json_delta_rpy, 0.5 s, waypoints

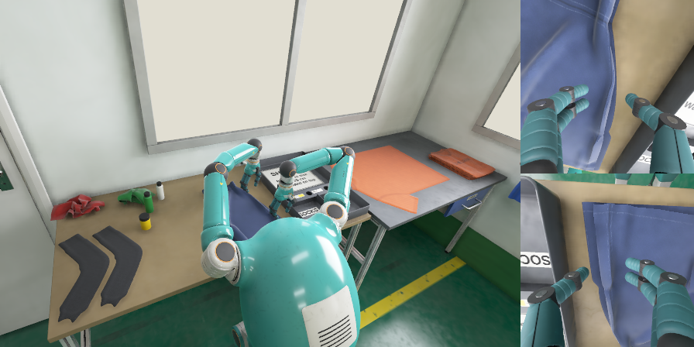R 319 -154 886, -1 0 -100, -9 100 0, 52, tips 0 -35 146, 12 34 147, -12 34 147. L 552 -116 885, 0 0 -100, 29 -96 0, 53, tips 0 35 146, 12 -35 147, -12 -35 147. Base. Camera -443 450 1727, 71 -44 -55, -48 -88 8

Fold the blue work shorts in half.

{"right": {"position": {"x": 5.7, "y": -2.2, "z": -18.4}, "rotation": {"roll": -0.5, "pitch": 4.4, "yaw": 0.0}, "grip": 0.40, "thumb": {"thumb_x": 0.0, "thumb_y": 1.0, "thumb_z": 0.0}, "index": {"index_x": 0.0, "index_y": -1.6, "index_z": 0.0}, "middle": {"middle_x": 0.0, "middle_y": -0.7, "middle_z": 0.0}}, "left": {"position": {"x": 41.2, "y": 87.7, "z": 12.7}, "rotation": {"roll": -0.1, "pitch": 0.3, "yaw": 25.9}, "thumb": {"thumb_x": 0.0, "thumb_y": 0.4, "thumb_z": -0.2}, "index": {"index_x": 0.0, "index_y": 0.4, "index_z": 0.0}, "middle": {"middle_x": 0.0, "middle_y": -0.3, "middle_z": -0.2}}, "base": {"forward": 0.0, "left": 0.3, "turn_left": 0.0}}
